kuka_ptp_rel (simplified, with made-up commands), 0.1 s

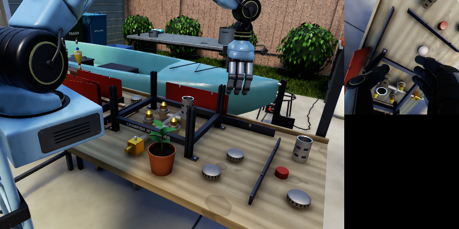R joints -24 48 -53 95 41 61 97, 743 -139 244, -4 -2 -100, -75 -66 5, 64, tips 0 -44 176, 30 42 178, 0 43 178, -30 42 178. Torso joints 669. Base. Camera -97 -614 544, 65 63 -42, 71 -71 3

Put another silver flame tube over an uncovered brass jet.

PTP_REL {A1 2.83, A2 0.80, A3 1.29, A4 -1.48, A5 -0.15, A6 -0.42, A7 -4.49}
